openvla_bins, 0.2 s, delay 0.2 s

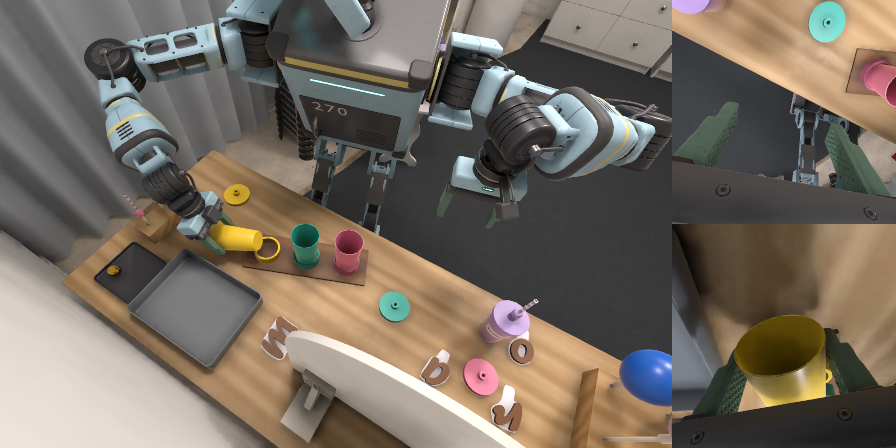R -283 38 873, 39 60 70, 24 -80 55, 64. L 246 -17 646, -3 54 84, -96 -25 13, 80. Base. Camera 814, 4 -54 -84

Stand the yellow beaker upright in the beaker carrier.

128 124 120 109 109 119 137 128 128 128 128 128 128 185 128 128 128
